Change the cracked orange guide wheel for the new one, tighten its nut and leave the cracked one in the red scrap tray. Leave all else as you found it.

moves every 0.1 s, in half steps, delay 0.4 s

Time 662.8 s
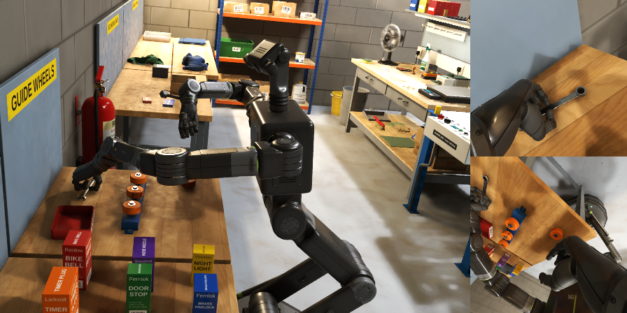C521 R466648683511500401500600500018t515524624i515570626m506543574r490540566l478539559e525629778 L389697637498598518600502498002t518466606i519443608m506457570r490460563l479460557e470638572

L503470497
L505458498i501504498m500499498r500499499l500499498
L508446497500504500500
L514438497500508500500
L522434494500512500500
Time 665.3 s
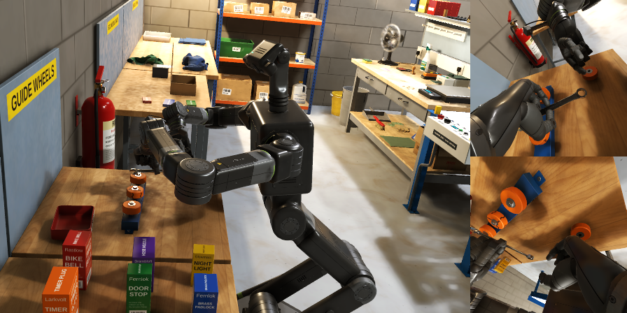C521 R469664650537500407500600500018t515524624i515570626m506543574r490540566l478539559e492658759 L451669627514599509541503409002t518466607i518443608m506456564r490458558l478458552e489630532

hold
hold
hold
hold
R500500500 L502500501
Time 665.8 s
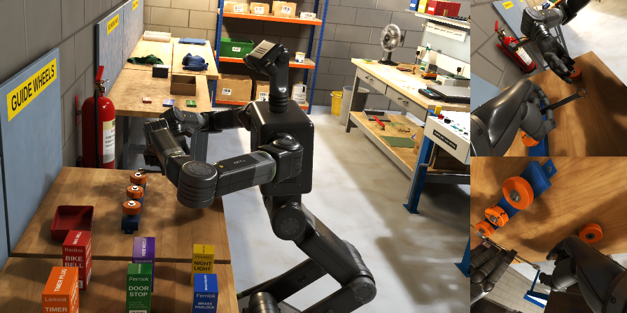C521 R469666645540500408500600500018t515524624i515570626m506543574r490540566l478539559e489661755 L456669626515599508531503405002t518466607i518443608m506456564r490458558l478458552e490631530

hold
hold
R502498501
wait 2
R504498495505500504500t500502500i500497499
R507496488509500508500t500507499i501492498m500500499r500500499l501501499
R510496476519500513500t500501500i500498500m500501500r500499500l501500500
R514496469524500515500t500506499i500494499m500500499r500500499l500500499
R515498465523500517500t500499501i500502501m500500501r500500501l500500501
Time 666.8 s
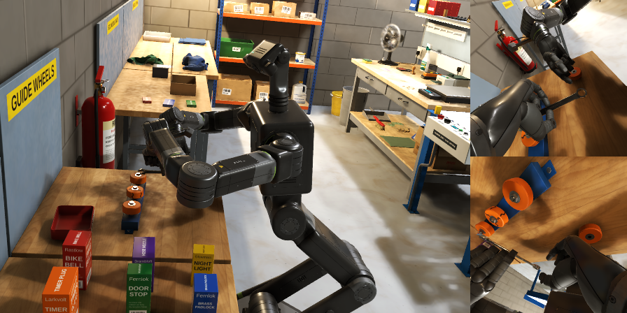C521 R469667646540500408500600500018t515524624i515570626m506543574r490540566l478539559e489661755 L456669626515599508531503405002t518466607i518443608m506456564r490458558l478458552e490631530

R516500463520500515500t500503500i500497500m500499500r500500499l500501500
R516504463t500497501i500503501m500500501r500500501l500500501
R517506466505500502500t500498500
R514506473502500501500
R510502482
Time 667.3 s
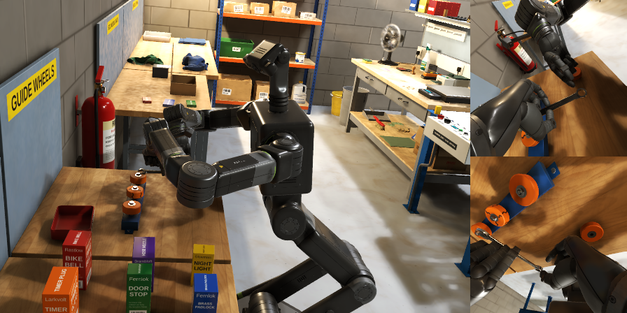C521 R471667640540517410490598515010t515529624i515564625m506543573r490540566l479539559e481658749 L456669626515599508531503405002t518466607i518443608m506456564r490458558l478458552e490631530

R506500492
hold
hold
R503496499t500503500i500497500
R503494499t500505500i500495500
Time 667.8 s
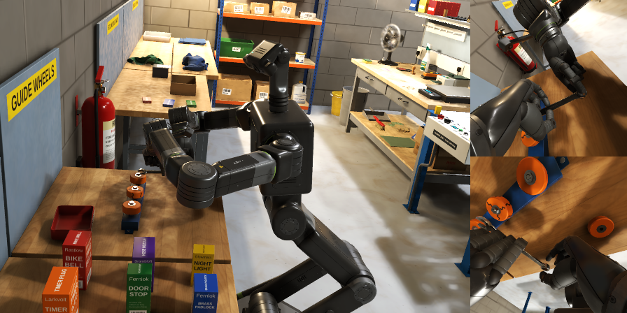C521 R474669633539524411486597520014t515526624i516567626m506543574r490540567l478539560e476658742 L456669626515599508531503405002t518466607i518443608m506456564r490458558l478458552e490631530

Ri500494500
Rt500504500i500494500
Rt500504500i500494500
Rt500504500i501494500
Rt500504500i501494500
Rt500504500i501494500
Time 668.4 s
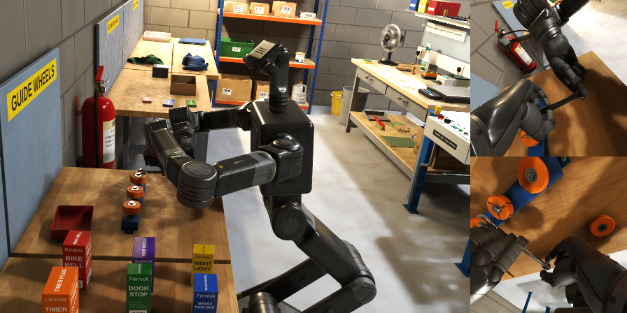C521 R475668632539524411486597520008t515530624i516563626m506543574r490540567l478539560e476658742 L456669626515599508531503405002t518466607i518443608m506456564r490458558l478458552e490631530

Rt500504500i501495499
Rt499504500i500496499
Rt500504499i501493498r500500499
Rt501516494i503482493m500500497r500500497l501500498
Rt503527487i506471485
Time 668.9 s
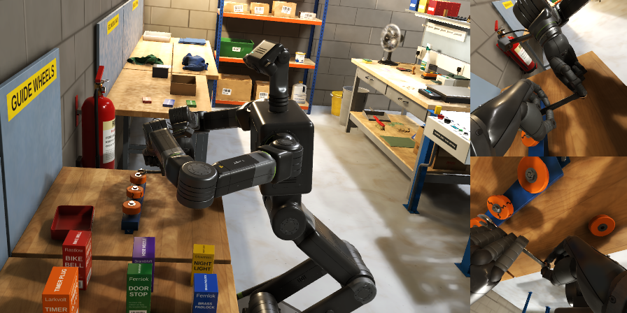C521 R475668632539524411486597520000t515536624i516555626m506543574r490540567l478539560e476658742 L456669626515599508531503405002t518466607i518443608m506456564r490458558l478458552e490631530

Rt504531484i507469482m500500497r500500497l501501497
Ri506469483m500500497r500500497l501500497
Rt503530485m500500497r500500497 Lt500498499i500502500
Rt503529486m500500497r500500497l500500498 L502496501t500500501i500501500
Rm500500497r500500497l500500498 Lt500501500i500499500
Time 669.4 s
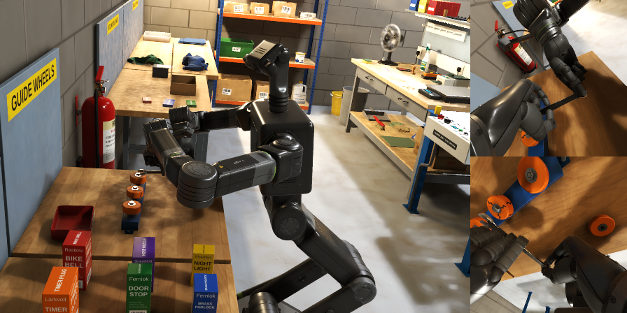C521 R475668632539524411486597520000t516538624i517550625m506544572r490540564l479539558e476658742 L456669626515599508531503405002t518466607i518443608m506456564r490458558l478458552e490631530

Lt500502500i500498500
Ri506470483m500500497r500501497l500501498 Lt500503500i499497500
Lt500503500i499496500
Rm500500497l500501498 L503494499t500508500i499490499m500501504r500500502l500501501
L503484499t499506500m500500506l501502505e499486502
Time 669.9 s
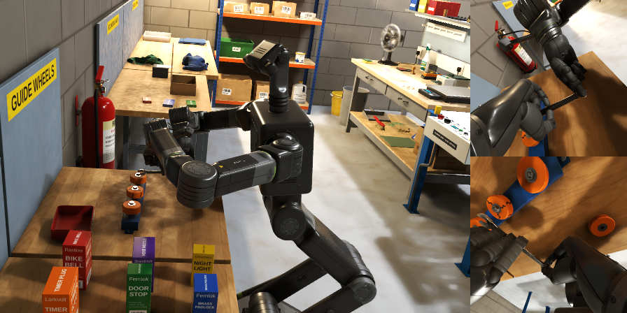C521 R475668632539524411487597520000t516539624i517550625m506544568r490540560l479539555e476658742 L456668626515599508531503405003t518467607i518443609m506456564r490458558l478458552e490631531

Rm500501498r499501499l500501499 L496472498499502502500t499503499m500501507r500501506
L485462494498508504500i500498500m500500506l500501503
R501498498500502500500 L469464486497518507500t500499500m500500504r500501505l500500502
R502498495498504499500r500501499l500501499 L447472477494530513500m500500503r500501503l500500502
R504500486496508500500 L432482470495538515500r500500502
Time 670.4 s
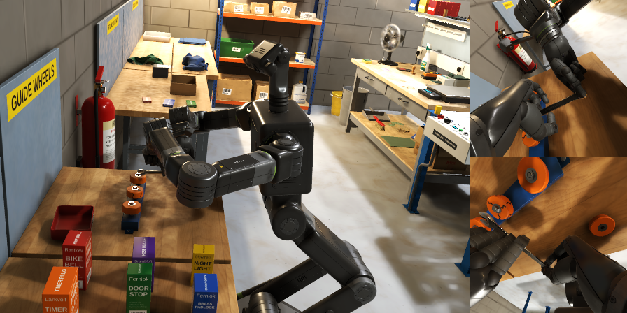C521 R475668632539524411487597520000t516539624i517550625m506544564r490541557l479540552e476658742 L456668626515598508531503405014t518474607i517434608m506456567r490458559l478459553e490630530

R507504479492514499500 L428488466495540517500r500500501l500500502
R510506472488520497500 L437492470497536516500
R513506466486526496500 L455494478497526512500e483494523
R513508460486530496500 L475496487499516508500l501500501
R514508458486530496500 L490496493
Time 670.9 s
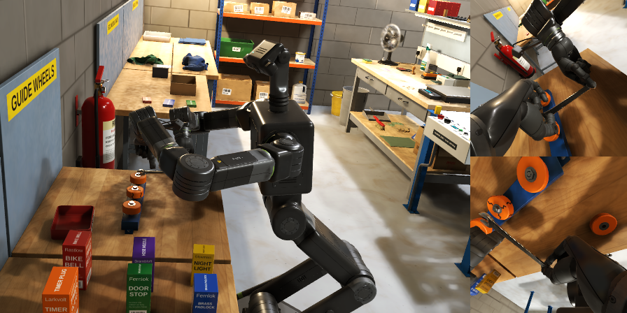C521 R475668631536522410488597519000t516539624i517550625m506545563r490542556l478542551e476659742 L446661622509600503513501401015t517474607i517432608m506457574r490460566l478460558e486628534

R514508458486528496500
R511508459485528495500
R511508461486528496500
R512506464486526496500
R510502472490520498500
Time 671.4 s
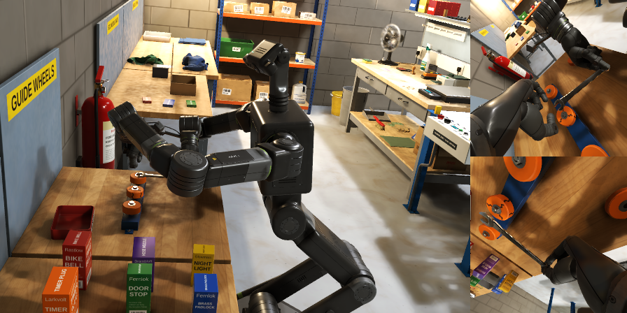C521 R476670622517512402494599511000t516539624i517550625m506545563r490542556l478542551e477665739 L435660616500600500493500400015t517474607i517432608m506457574r490460566l479461560e483628539

R509502480492514499500
R506500487496510500500
hold
hold
hold
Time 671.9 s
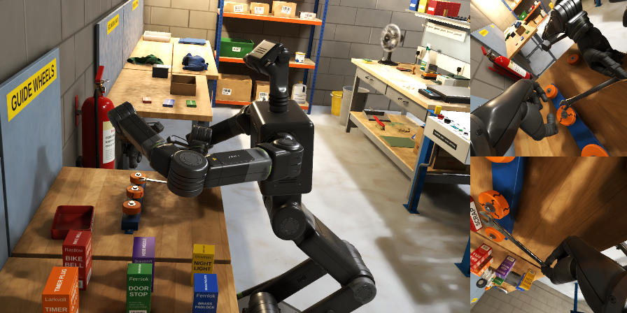C521 R478672613496500400499600500000t516539624i517550625m506545563r490542556l478542551e479676731 L435660616500600500494500400015t517474607i517432608m506457574r490460566l479461560e483628539

R499504502502498501500
R499510502504496502500t502530485r500501500e497490507
R499518502505494502500e496490509
R498524504507494505500
R497528503508494506500
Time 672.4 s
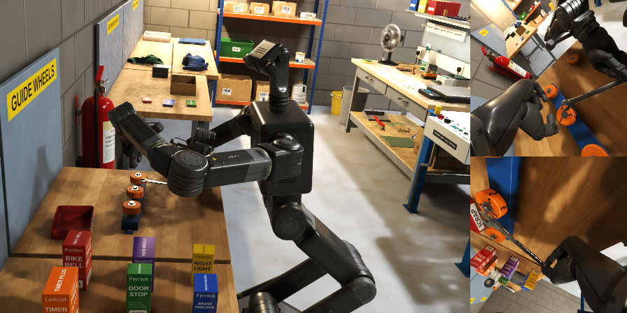C521 R478672611491498400499600498000t516539624i517550625m506545563r490542556l478542551e480678728 L435660616500600500494500400015t517474607i517432608m506457574r490460566l479461560e483628539

R495524502507494503500
R496516500
R497508501502498501500
hold
hold
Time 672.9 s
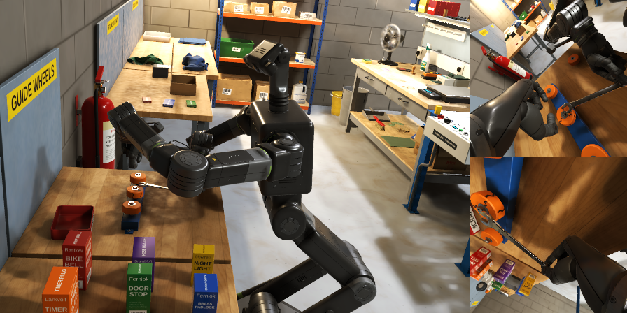C521 R477677612495502400497600503000t516539624i517550625m506545563r490543556l478542551e480677730 L435660616500600500494500400015t517474607i517432608m506457574r490460566l479461560e483628539

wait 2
R499498502
R497498503
R492498503
R489496500
R487496499
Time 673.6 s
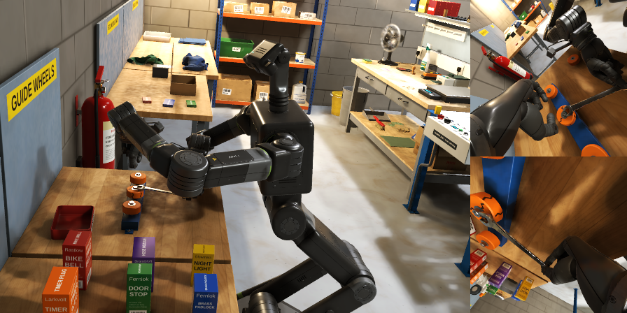C521 R477680612497505400496600505000t516539624i517550625m506545563r490543556l478542551e480677731 L435660616500600500494500400015t517474607i517432608m506457574r490460566l479461560e483628539

R489498500
R491498500
R496498500
hold
hold
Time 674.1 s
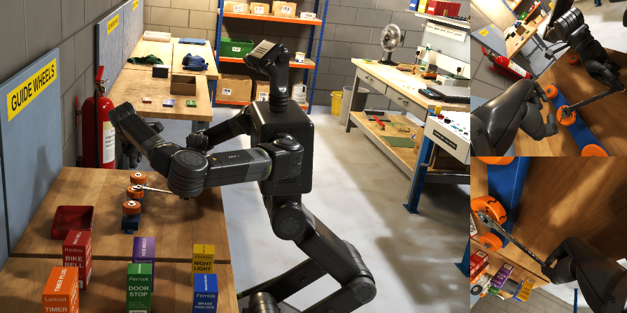C521 R474680612497505400496600505000t516539624i517550625m506545563r490543556l478542551e480676731 L435660616500600500494500400015t517474607i517432608m506457574r490460566l479461560e483628539

R502498501
R501500503500498500500
R500500509500494500500
R502500516500488500500
R500498524499482502500
R500500530499478502500
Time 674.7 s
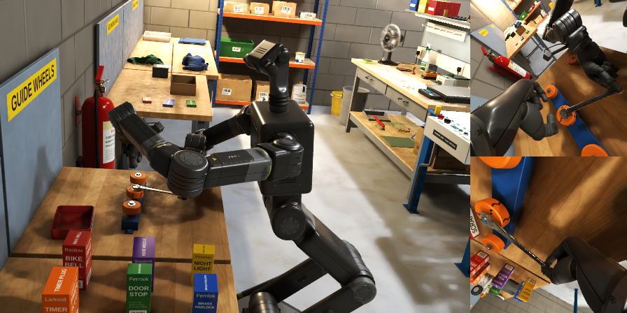C521 R473680612497505400496600505000t516539624i517550625m506545563r490543556l478542551e479676731 L435660616500600500494500400015t517474607i517432608m506457574r490460566l479461560e483628539

R497500536502474501500
R495498541502472501500
R492496542500470500500
R490498542500472500500
R489498539499472502500
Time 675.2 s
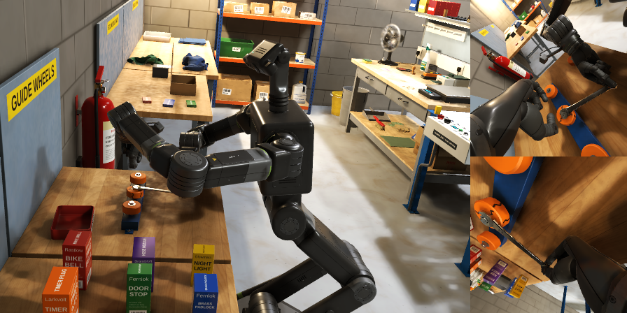C521 R473680616511504401496600504000t516539624i517550625m506545563r490543556l478542551e480672736 L435660616500600500494500400015t517474607i517432608m506457574r490460566l479461560e483628539

R488498538499472502500
R485498539500470500500
R484498537500470500500
R483498534500470500500
R482498531499472502500
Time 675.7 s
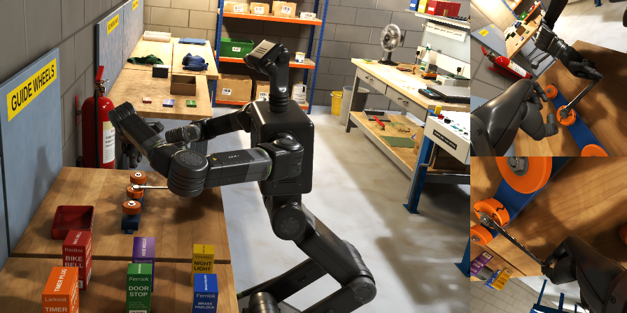C521 R472680626534505406494600503000t516539624i517550625m506545563r490543556l478542551e481666743 L435660616500600500494500400015t517474607i517432608m506457574r490460566l479461560e483628539

R480496531499472502500
R479498528500472500500
R481498524500476500500t501530485
R486498518500482500500
hold
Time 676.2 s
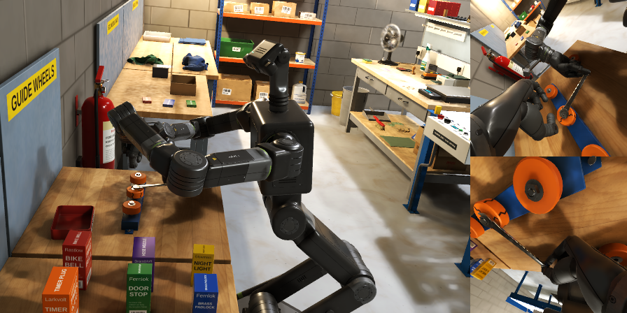C521 R468680635556504417494600501000t516539624i517550625m506545563r490543556l478542551e480664744 L435660616500600500494500400015t517474607i517432608m506457574r490460566l479461560e483628539

R502498501
R503498497
hold
hold
hold
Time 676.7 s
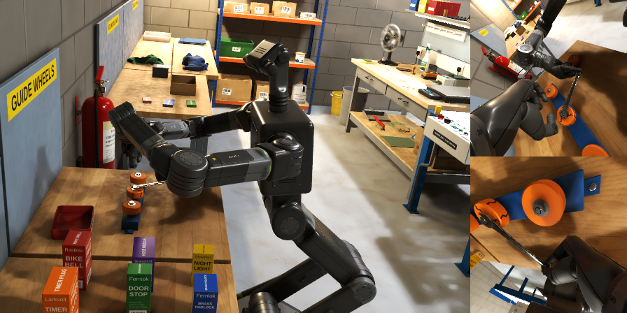C521 R465680640568504427494600500000t516539624i517550625m506545563r490543556l478542551e477663741 L435660616500600500494500400015t517474607i517432608m506457574r490460566l479461560e483628539

Lt500501501i499499502
Lt501506508i498492510
Lt500518516i497478517
Lt500530516i499470514
Lt499530509i500475506
Lt498520501i501488500
Li501494498
Lt498504499
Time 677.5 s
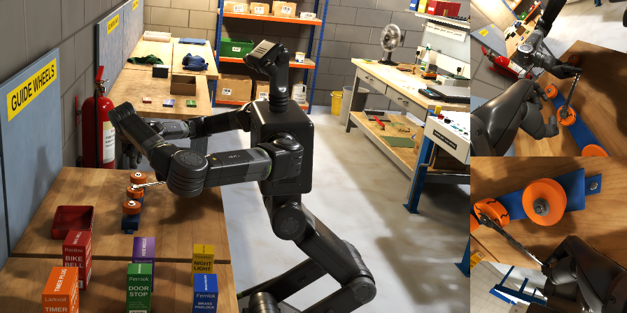C521 R465680639568504427494600501000t516539624i517550625m506545563r490543556l478542551e477663741 L435660616500600500494500400026t518480615i515422619m506457574r490460566l479461560e483628539

Rt501529485i506471483 Li500497499
hold
hold
R504498502 L502498501500504500500t500492501i500510502
R507498505 L502498501500510500500t500487501i500516502
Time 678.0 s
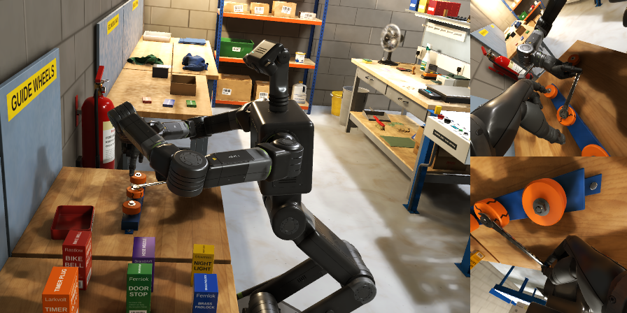C521 R465680639568504427494600501000t516539624i517550625m506545563r490543556l478542551e477663741 L435660616500600500494500400069t516510623i515396624m506457574r490460566l479461560e483628539

R512494512 L502500501500518500500t500485501i500517501
R515490515 L503500499500526500500t500487500i500513500
R518482514499502502500 L503502499500532500500t500487500i500512500
R518474508500506500500 L502502501500534500500t500487500i500513500
R518468493498516499500 L502504501499534502500t500487500i500512500
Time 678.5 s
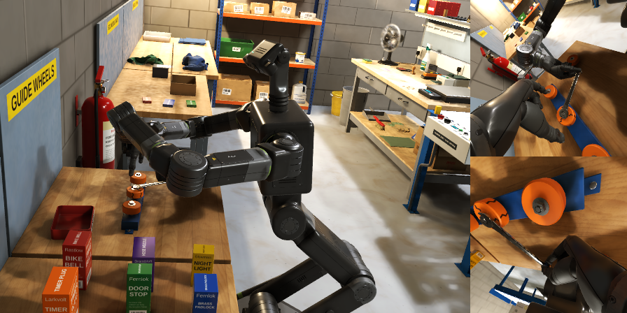C521 R466680640568504427494600501000t516539623i517549625m506545563r490543556l478542551e478663741 L435660617500600500491500400060t515505624i515403625m506457574r490460566l479461560e483628540

R520470478499524497500 L503502499499534502500t500489500i500512500
R523480462500536496500e511494516 L503502499500534500500t500491500i500510500
R526486455498542495500e511496516 L503500499500534500500t500491500i500505500
R523488467498544495500 L503502499500534500500t500501500
R517486492498538495500 L503502499500534500500t501493499i501510498m500500499r500500499l500500499e484492532
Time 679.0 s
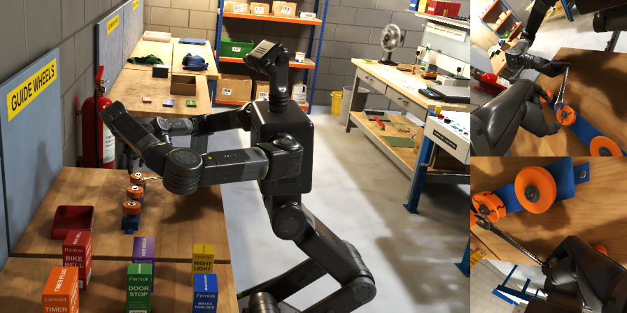C521 R469676642564504423495600501000t516539623i517549625m506545563r490543556l478542551e480662745 L435661617500600500466500406030t515485624i515424625m506457574r490460566l479461560e479629545

R504482535497528497500 L502502501500534500500t500499500i500502500m500499500r499500500l500501500
R495478572498518499500 L502504501500534500500t500496499i500503499
R488476602500512500500 L502510501498534499500t501488497i501509497m500500498r500500498l500500498
R485470614500508500500 L502516501497532501500t500499500i499500500m500501500r501500500l500499500
R487462619500508500500 L501524498499532502500t500494499i500505499m500501499r500500499l500500499
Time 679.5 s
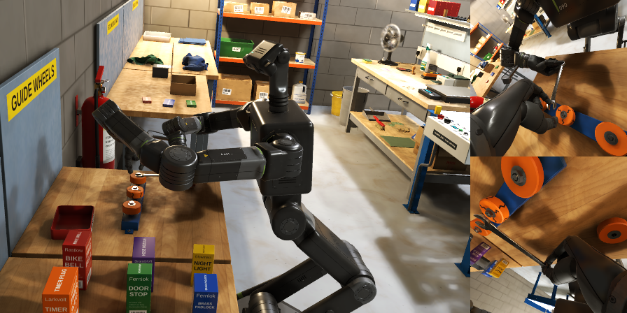C521 R473672634536501407499600501000t515539623i517549625m506545563r490543556l478542551e484660750 L436662616500600500440500420016t515476624i516434625m506457574r490460566l479461560e475630552

R486452621499508502500 L503528499500534500500t499505502i499492502m500500502r500500501l500500501
R489448620499508502500 L501530498500534500500e492500529
R490446618499508502500t502530485i506471484 L501530498500534500500r500500501e492488527
R491444620500508500500 L502530496500532500500e494484524
R492444619500506500500 L503528497500526500500e493488521
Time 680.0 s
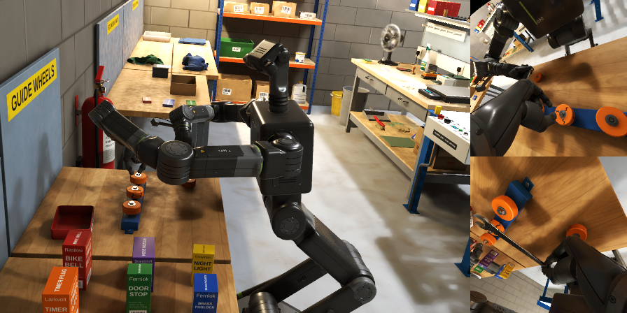C521 R469666657525500403500600500000t515539623i517549625m506545563r490543556l478542551e502649768 L435665617500600500420499440005t515469623i516440624m507457573r490460565l479461559e472630559

R490446618500506500500 L501524498499518502500e495496515
R490446618500508500500 L501520498e496502509
R490448613500508500500 L501512498500504500500
R492452603499508502500 L503506497
R494462578 L503502497
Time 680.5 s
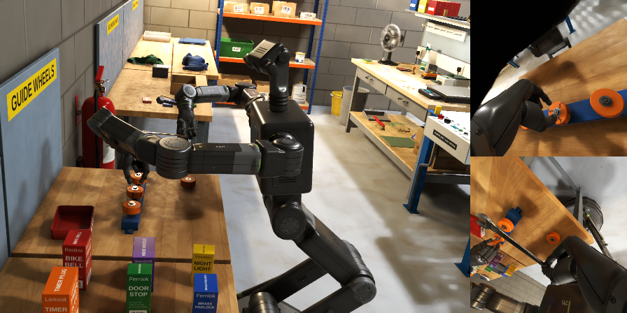C521 R466653687518501402500600501000t515539623i517550625m506545563r490543556l478542551e524630778 L435673617500600500407500464011t515472625i515435625m507456575r490460566l478461559e471629565

R496474553500504500500
R498486523
R499494506500500500500 L501498498
R501498498
hold
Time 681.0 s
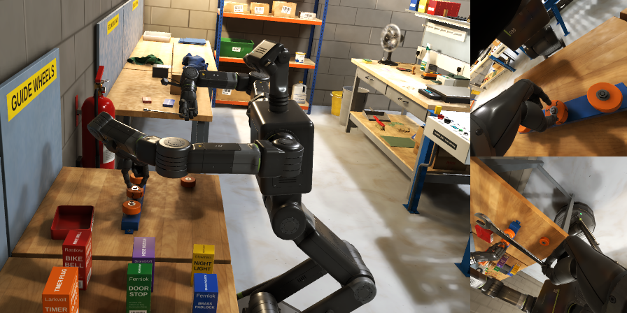C521 R463642714511500401500600500000t515539623i517550625m506545563r490543556l478542551e535620779 L435676617500600499405500468011t515472625i515435625m507456575r490460566l478461559e470629566

hold
hold
R503498497
R504498495
hold
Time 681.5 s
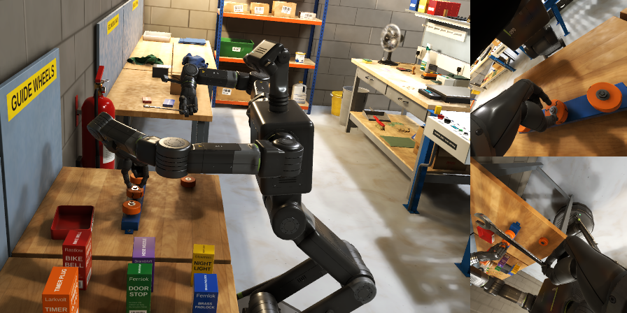C521 R462640717511500401500600500000t515539623i517550625m506545563r490543556l478542551e535619779 L435676617500600499405500468011t515472625i515435625m507456575r490460566l478461559e470629566

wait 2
L501500498502500501500t501496500i500501500
Lt500494500i500504500
L502500496502502501500t500494500
L502500496t500495500i500504500
L502500496500502500500t500495500i500504500
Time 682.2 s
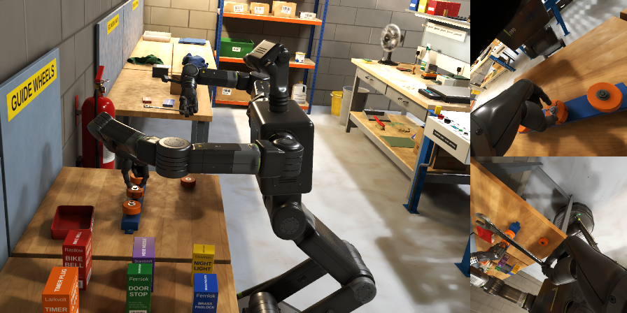C521 R463640717511500401500600500000t515539623i517550625m506545563r490543556l478542551e536619779 L435676617500600499405500468011t515472625i515435625m507456575r490460566l478461559e470629566

Lt500500499i500504501
L503502499i500502500
L503502499500498500500t501495498i501503498m500500499
L501502498500482500500t501489497i501507497m500500497r500500497l501500498
L502502496500458500500t501487497i501508497
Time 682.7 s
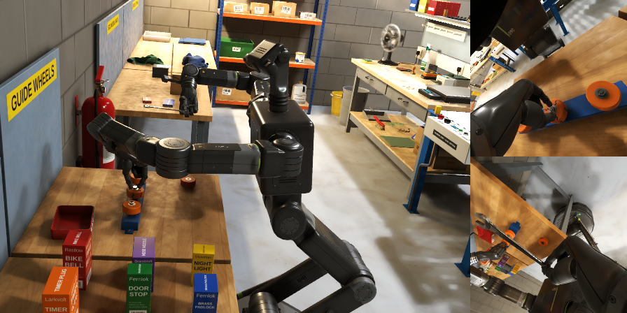C521 R463640717511500401500600500000t515539623i517550625m506545563r490543556l478542551e536619779 L435677616500600500405500469002t515465625i515439625m507456575r490460566l478461559e470630566

L502500496502426501500t501489497m500500497r500500497l501500497e521508433
L503502497502402501500m500500497r500500497l501500497
L503502499502386501500m500500497r500500497e543504397
L501502498500382500500m500500497r500500497l500500498
L501502498503382499500t503491497m500500497r500500497l500500498e554488406
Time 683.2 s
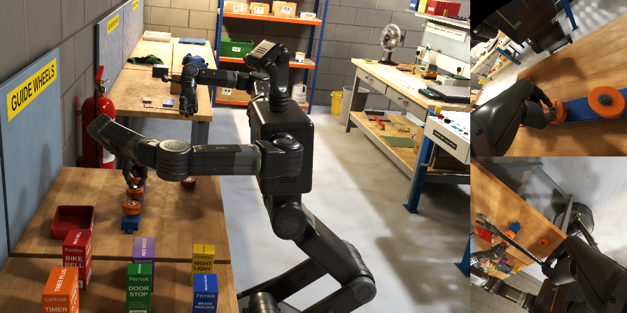C521 R463640717511500401500600500000t515539623i517550625m506545563r490543556l478542551e536619779 L435677616500600500412500453000t514464624i516441625m507456572r490460563l479461558e471630564

L501502498503384499500
L501500498502392501500m500500497r500499497l500499498e551462433
L501500498502402501500e540452454
L501500498502410501500m500500497l500499498
L501502498502414501500
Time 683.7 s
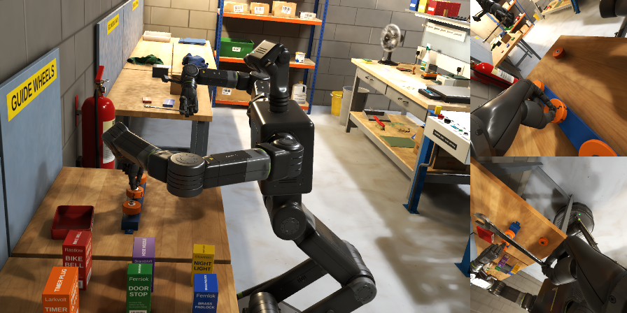C521 R463640717511500401500600500000t515539623i517550625m506545563r490543556l478542551e536619779 L435677616500600499486499401000t514464624i516441625m507456568r490460559l479461554e482630541

L503502499502418501500m500499498r499499499l500499499
L501502498502418501500e498486505
L501500498500414500500
L500500500500408500500m500500499r500498499
L501502498500400500500
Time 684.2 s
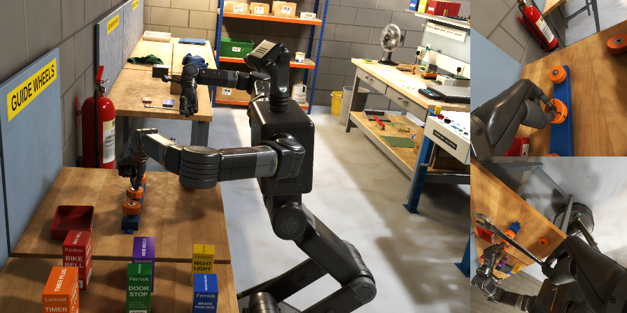C521 R463640717511500401500600500000t515539623i517550625m506545563r490543556l478542551e536619779 L435677616500600500561500420000t515464624i516441625m507456564r490459557l478459552e490620531

L501502498500390500500
L501502498500384500500e445490585
L499502497500382500500
Rt503530485 L499500497498382499500e450498600
L501502498499382497500e458484606
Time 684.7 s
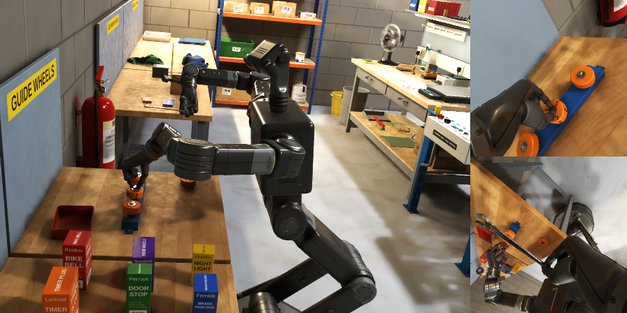C521 R463640717511500401500600500000t515539623i517550625m506545563r490543556l478542551e536619779 L435677616500600501599500484001t515464624i516441625m507455563r490457556l478459551e487617536

L501502498499382497500e469468606
L502502496499382497500e478462604
L502502496499382497500t504490498e488456602
L502502496499386497500e496460588
L503500499499420497500
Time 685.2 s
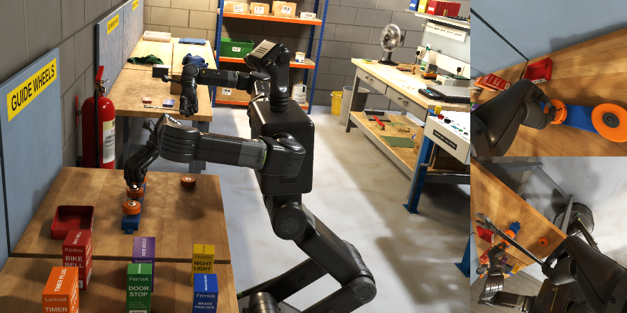C521 R463640717511500401500600500000t515539623i517550625m506545563r490543556l478542551e536619779 L435677617499600501568500573001t514465624i516441625m507455563r490457556l478459551e475615557

hold
L503502499501492498500
hold
hold
hold
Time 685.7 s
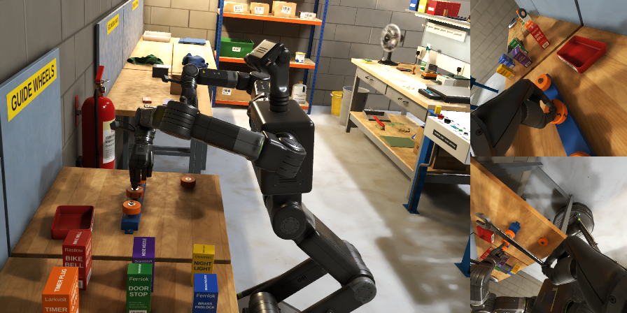C521 R463640717511500401500600500000t515540623i517550625m506545563r490543556l478542551e536619779 L435677616499600500492500600001t515465624i516441625m507455563r490457556l478459551e472606578

hold
L502500496t502493498i501505498
L502498496t500498500i500502500
Lt500501500i500499500
L503496499501508498500i500498500
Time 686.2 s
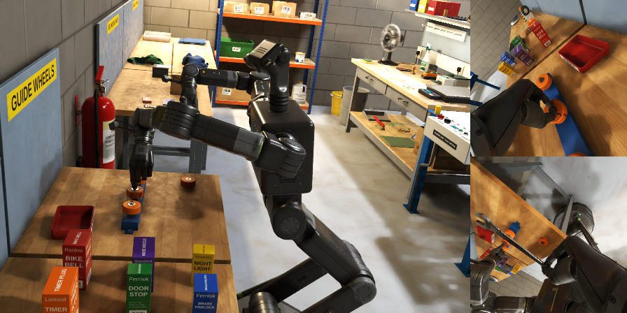C521 R463640717511500401500600500000t515540623i517550625m506545563r490543556l478542551e536619779 L435677616499600500491500600001t515465625i516441625m507455563r490457556l478459551e472606578

L503496499501546498500t501501500i500498500e506478487
L503496499500588500500t501502500i500497500
L503496497500614500500t500506499i499495500m500500502r500501502l500500502
L503498497500620500500i499496500m500501505r500502504e526468431
L503498499500620500500m500501504r500501503l501502505
